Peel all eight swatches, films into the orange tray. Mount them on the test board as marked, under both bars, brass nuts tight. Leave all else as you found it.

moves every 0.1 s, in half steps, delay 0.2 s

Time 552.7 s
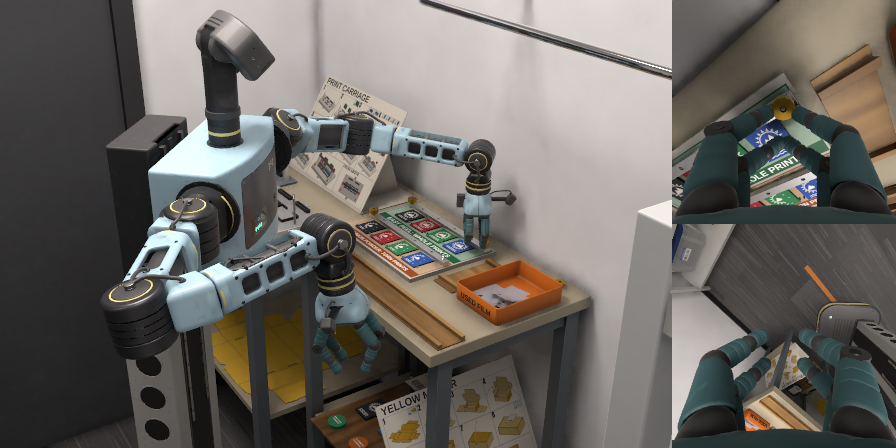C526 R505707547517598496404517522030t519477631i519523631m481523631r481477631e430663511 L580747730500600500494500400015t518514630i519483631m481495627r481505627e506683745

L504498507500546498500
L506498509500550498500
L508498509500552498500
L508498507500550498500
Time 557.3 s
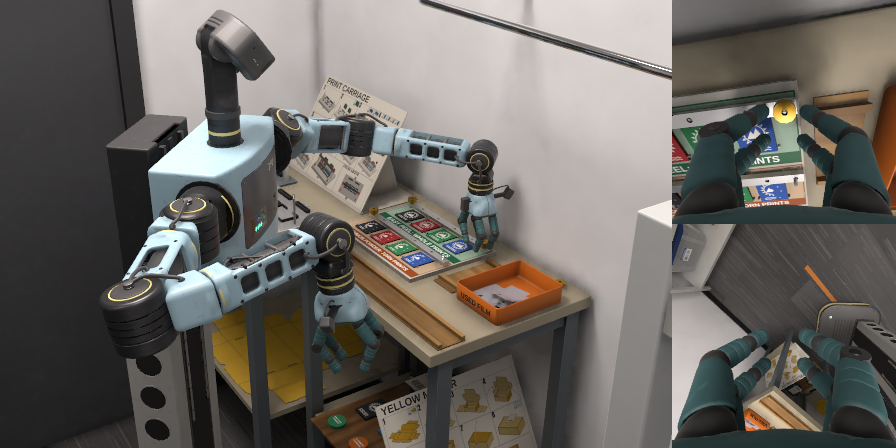C526 R505706547517598496404518522030t519477631i519523631m481523631r481477631e430663511 L582747728501600500549499413030t519523631i519477632m481477631r481523631e507684744

Lr500499500
Lt500499500
hold
hold
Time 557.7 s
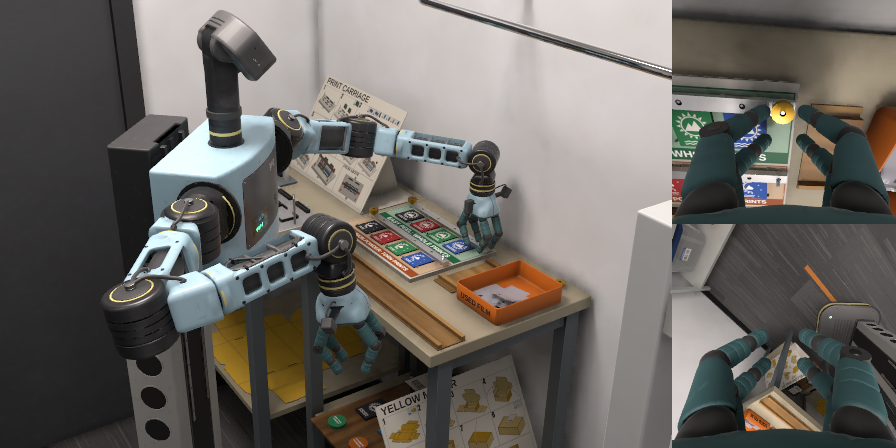C526 R505707547517598496404517522030t519477631i519523631m481523631r481477631e430663511 L583747727501600500557500418027t519521631i519478631m481478631r481522631e507684744

L498498498
Lt500496500i500503500m500503500r500497500
L496498499500502500500t500495500i500510500m500510500r500490500
L494500499t500495500
L494502499500504500500i500499500m500505500r500495500
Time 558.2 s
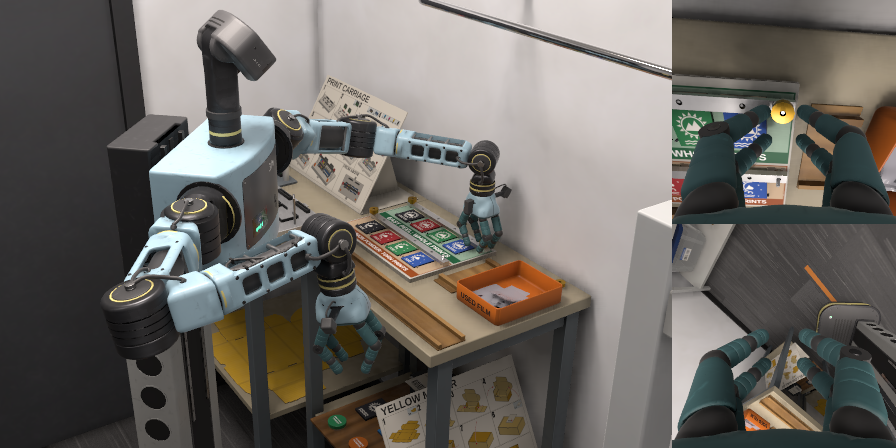C526 R505707547517598496404517522030t519477631i519523631m481523631r481477631e430663511 L583747727501600500557500418024t519519631i519480631m481480631r481520631e507684744

Lt500496499i500505498m500503499r500496499
Lt500484494i500523490m500518491r500481491
L496500501500502500500t500475487i500538478m500532479r500468479
Lt500472484i500542472m500533476r500467475
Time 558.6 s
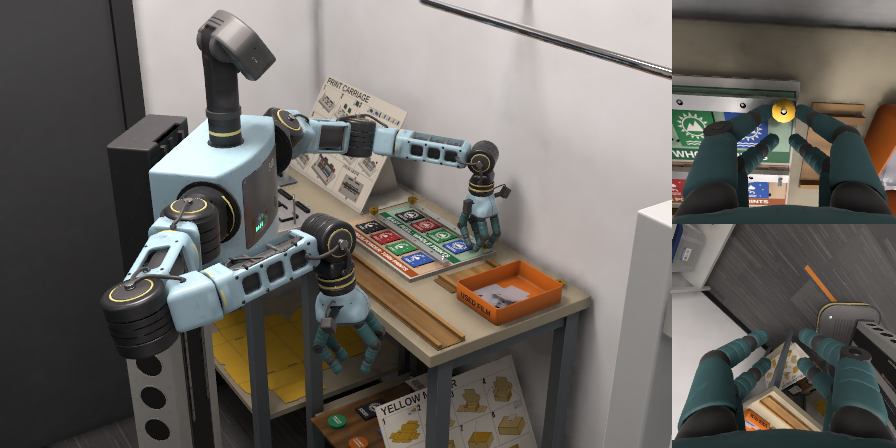C526 R505707547517598496404517522030t519477631i519523631m481523631r481477631e430663511 L582747727501600500555500417020t519517631i519481631m481488630r481512631e507684744

L496498501500504500500t500474485i500541473m500528480r500473479
L496498503500514500500r500473480
L495498505500526500500t500473485i500542472m500528479r500472479
L495498505500536500500i500542471m500529478r500471478
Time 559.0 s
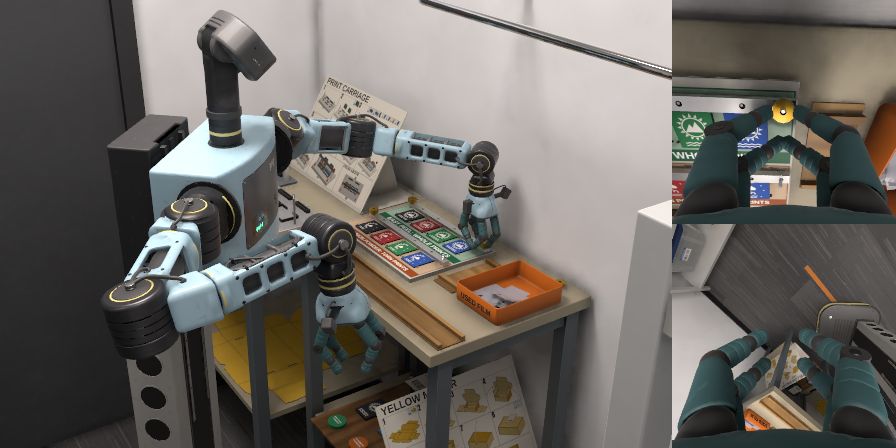C526 R505707547517598496404517522030t519477631i519523631m481523631r481477631e430663511 L582747727501600500553500416016t519515630i519483631m481495627r481505627e507684744

L495498507500540500500
L495498507500536500500
L497498505500532500500
L497498505500528500500
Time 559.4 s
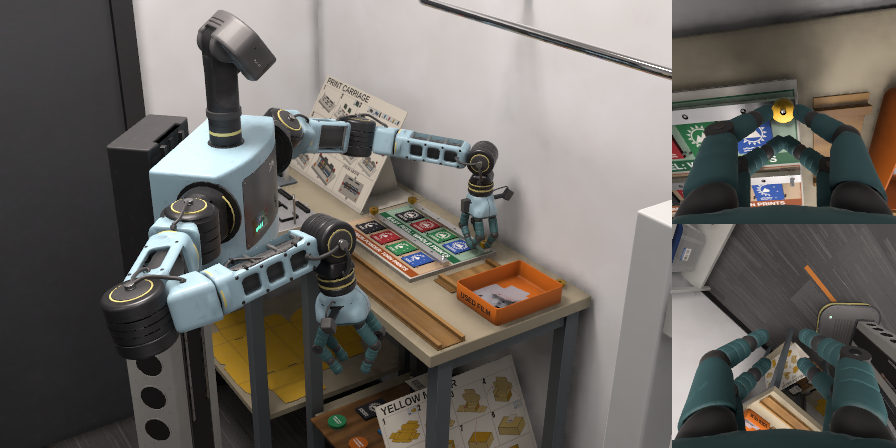C526 R505707547517598496404517522030t519477631i519523631m481523631r481477631e430663511 L582747728500600500539500408016t520515630i519483631m481495627r481505627e507684744

L497498505500526500500
L497498505500522500500
L496498503500516500500
L496498503500512498500
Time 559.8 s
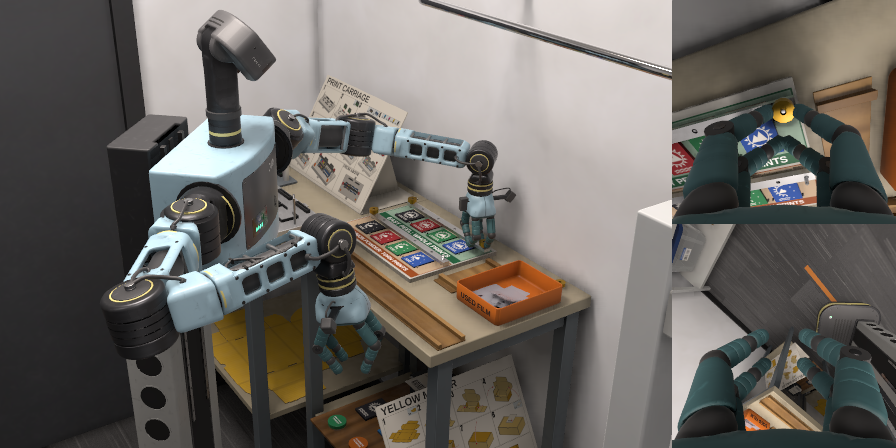C526 R505707547517598496404517522030t519477631i519523631m481523631r481477631e430663511 L581747729500600500521500402016t520515630i519483631m481495627r481505627e507683745

L498498502500510498500
L498498502498510500500
L498498502498510500500
L498498500500510500500
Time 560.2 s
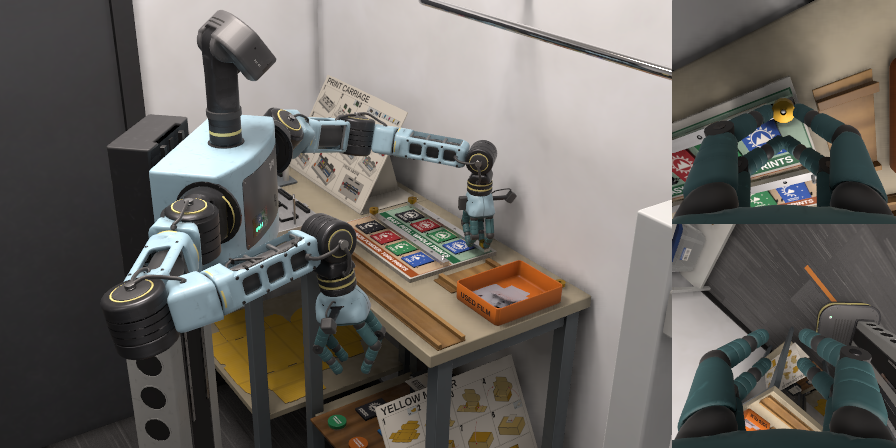C526 R505707547517598496404517522030t519477631i519523631m481523631r481477631e430663511 L581747729501600500516500401016t520515630i519483631m481495627r481505627e506683745

L496498501500510500500
L496498501500510500500t498473485i501542471
L496498503500510500500i501542471
L498498502500510498500i501542471
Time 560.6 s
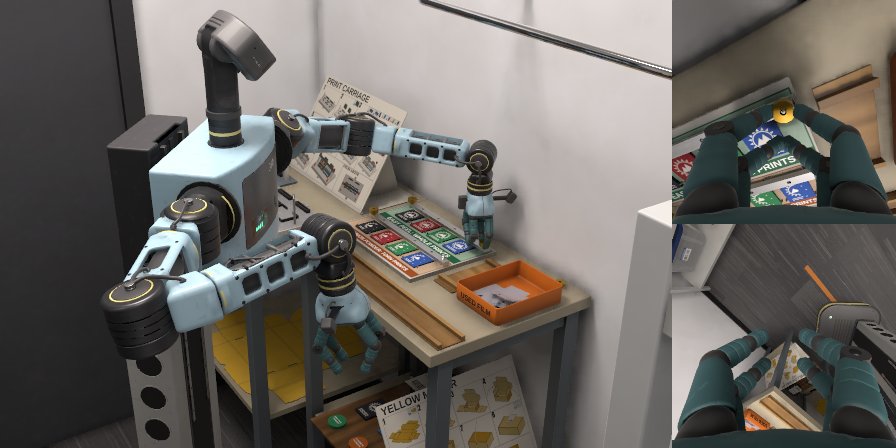C526 R505707547517598496404517522030t519477631i519523631m481523631r481477631e430663511 L581747729500600500511500401016t520515630i519483631m481495627r481505627e506683745

L498498502500510498500i502542471
L496498501500510500500i502542471
L496498501500510500500i502542471
L498498500500498500500i502542471
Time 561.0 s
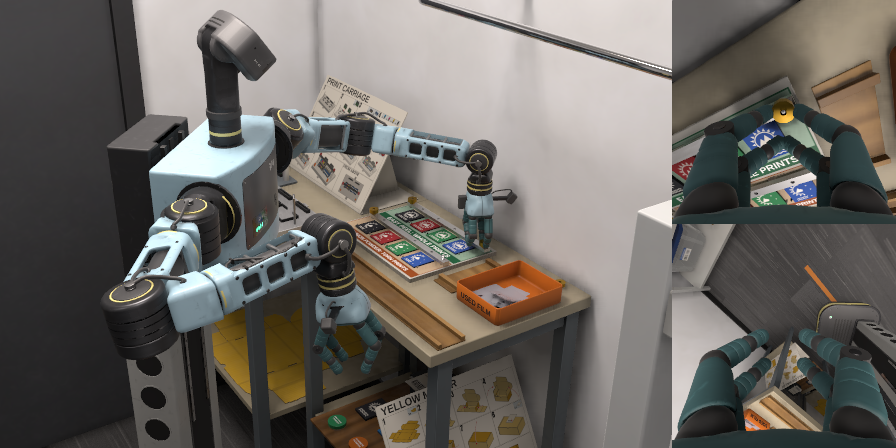C526 R505707547517598496404517522030t519477631i519523631m481523631r481477631e430663511 L581747729500600500506500400016t520515630i519483631m481495627r481505627e506683745

Li502542471
Li502542471
Lt498473485i502542470
Li502542470
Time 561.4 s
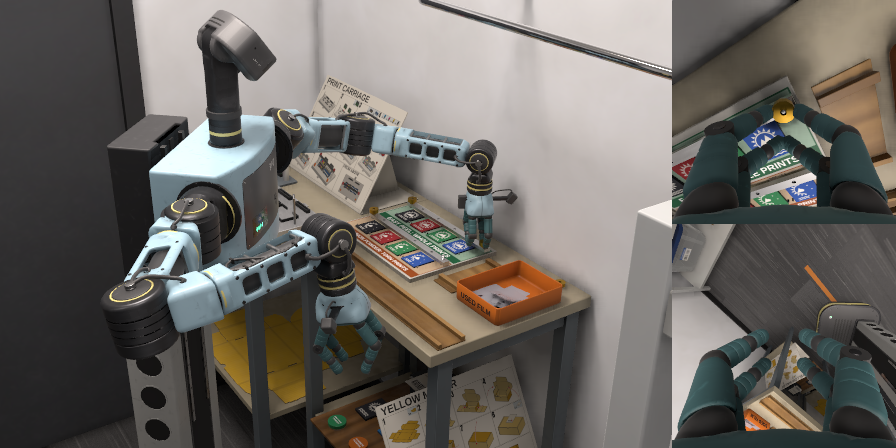C526 R505707547517598496404517522030t519477631i519523631m481523631r481477631e430663511 L581747729500600500506500400016t520515630i519483631m481495627r481505627e506683745

L498498500500506500500i502542470
L496498503500516500500i502542470
L497498505500526500500i503542470
L497498505500530498500i503542470
L497498505500526498500i503542470
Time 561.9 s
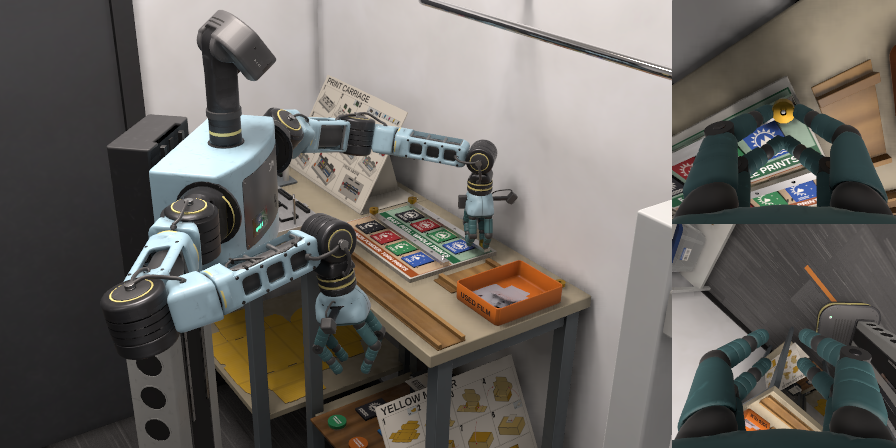C526 R505707547517598496404517522030t519477631i519523631m481523631r481477631e430663511 L581747730500600500503500400016t520515630i519483631m481495627r481505627e506683745

L496498503500518500500i503542470
L498498502500510500500i503542470
Li503542470
Li503542470
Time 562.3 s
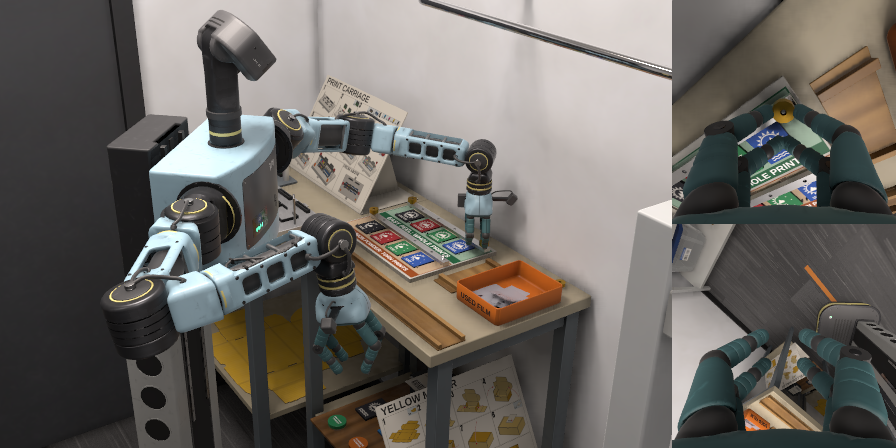C526 R505707547517598496404517522030t519477631i519523631m481523631r481477631e430663511 L581747730500600500491500400016t520516630i519483631m481495627r481505627e506683745

Li503542470
Lt499479490i502534480m500523485r500477485
Lt499492498i501513496m500508496r500492496
Lt500501500i500499500m500499500r500501500
L498498498500500500500t500503500i500497500m500497500r500503500
Lt500504500i500495500m500495500r500504500
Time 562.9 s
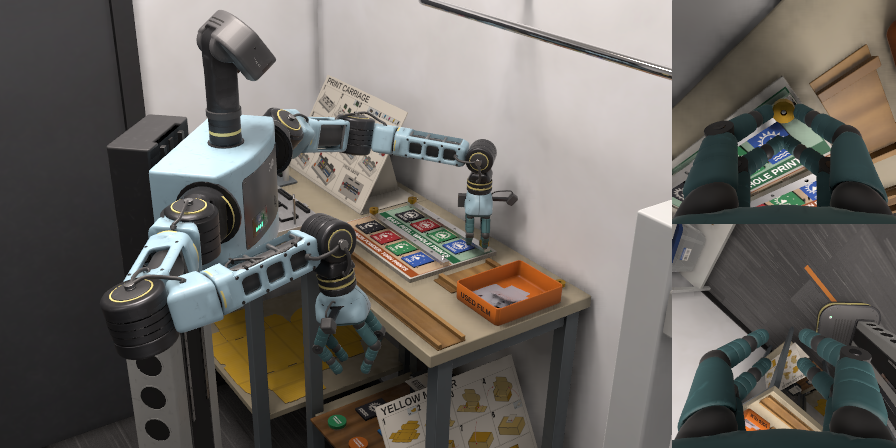C526 R505707547517598496404517522030t519477631i519523631m481523631r481477631e430663511 L581747730500600500490500400018t520517631i519482631m481494627r481505628e506683745

Lt499507500i500493500m500488502r500512502
L498494500m500487503r500514503
L498472500t499503500i500498500m500489503r500512503
L501450496500500498500m500493502r500508502
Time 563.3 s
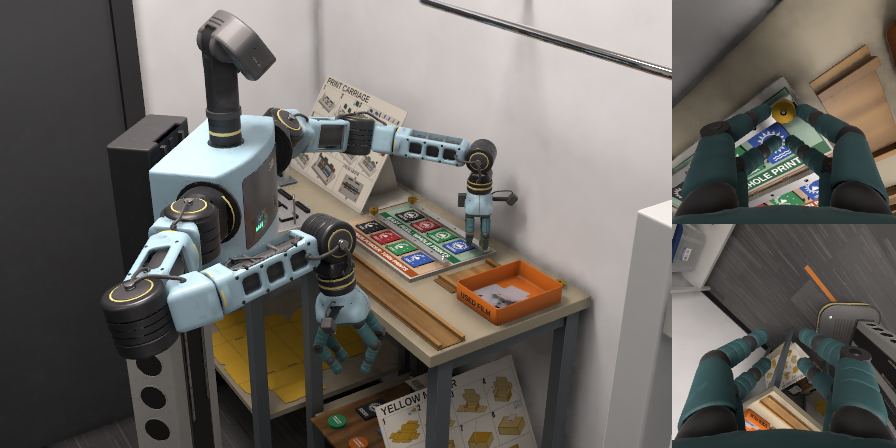C526 R505707547517598496404517522030t519477631i519523631m481523631r481477631e430663511 L581747730500600500490500400030t520523631i519476631m481486629r481513629e506683745

L517438476498490488500m500496501
L537442453497478478500m500497500
L566456423500464463500m500498500
L587470398502454451500r500501500
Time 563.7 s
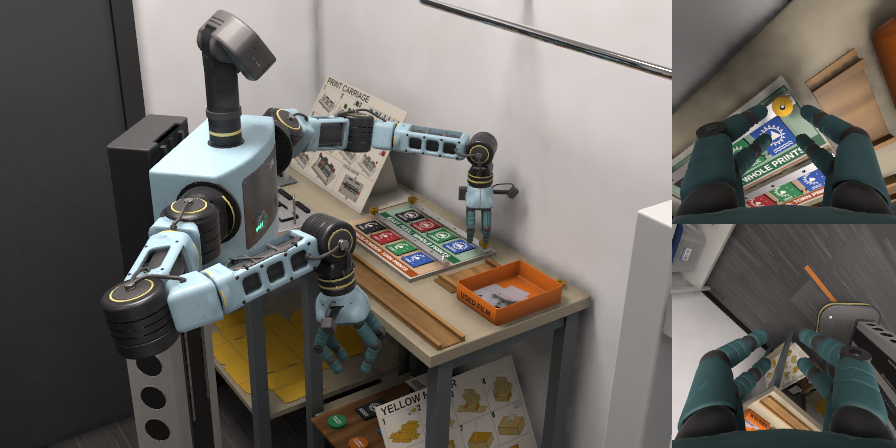C526 R505707547517598496404517522030t519477631i519523631m481523631r481477631e430663511 L583740728504600500493500400033t519525631i519475631m481478631r481523631e506681746

L603478378505448444500
L608482371508444441500
L604482374512446442500
L598486383515450446500
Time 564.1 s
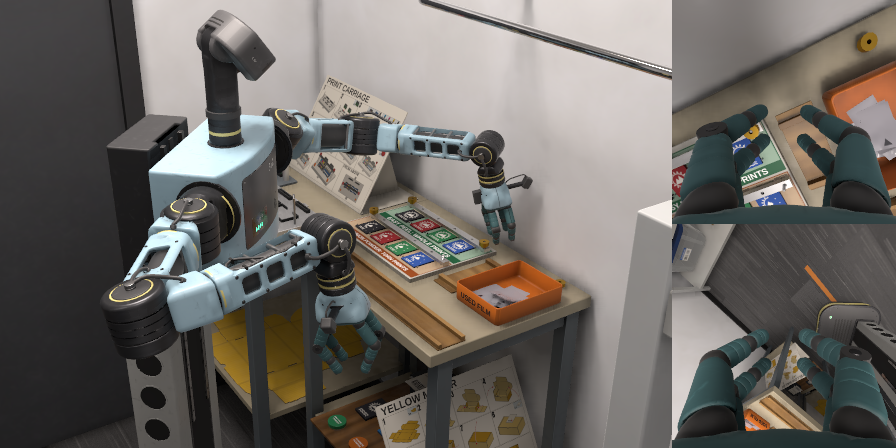C526 R505707547517598496404517522030t519477631i519523631m481523631r481477631e430663511 L598735713528596506519501402033t519524631i519475631m481476631r481524631e513684738

L582496403517458454500
L568512424516466462500
L552532448511478475500e532504411
L542548469e526496427
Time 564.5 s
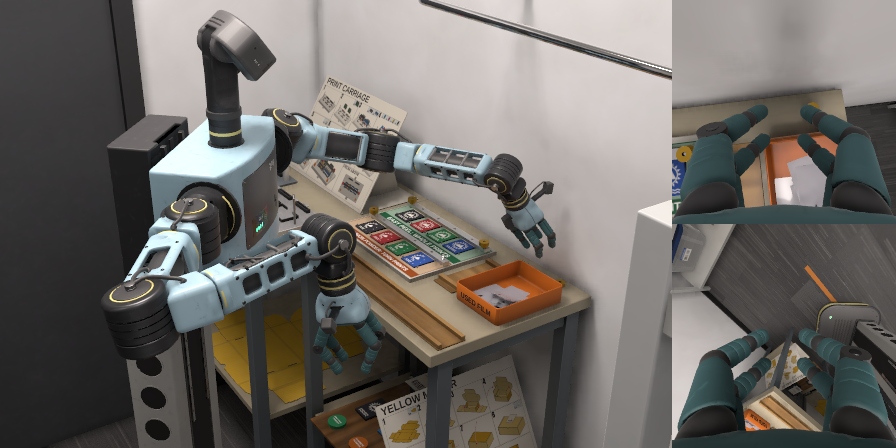C526 R505707547517598496404517522030t519477631i519523631m481523631r481477631e430663511 L615733695549584525545500411033t519524631i519475631m481476631r481524631e523688720

L532552485e519492445
L523548495501500496500
L514534499
hold
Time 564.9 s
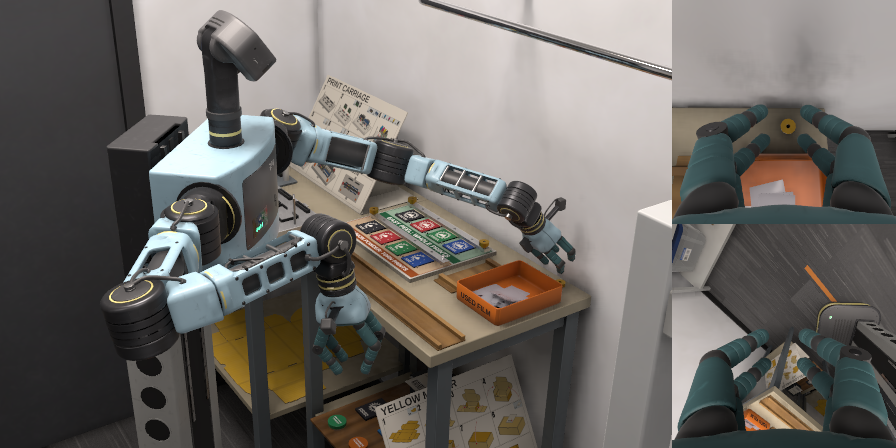C526 R505707547517598496404517522030t519477631i519523631m481523631r481477631e430663511 L622741690553579532552500414033t519524631i519475631m481476631r481524631e527687710

hold
hold
hold
hold
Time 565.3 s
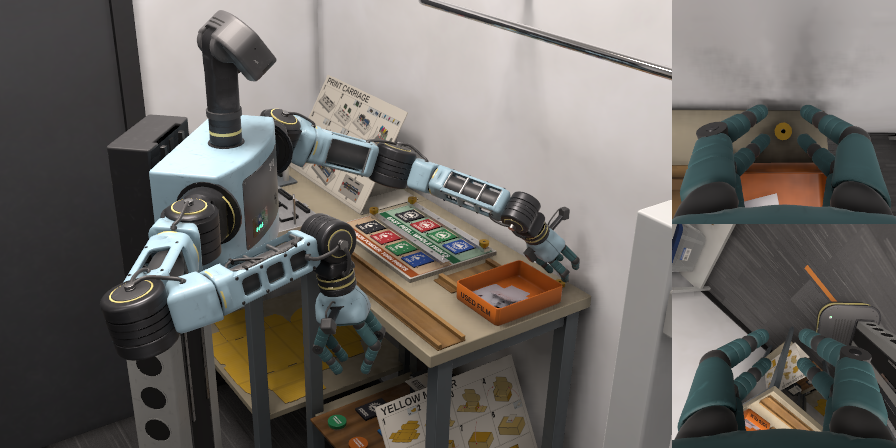C526 R505707547517598496404517522030t519477631i519523631m481523631r481477631e430663511 L624744690554578532551500414033t519524631i519475631m481476631r481524631e527688708

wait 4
L499502504
L501506504
L501510504
L501510504
L501512504
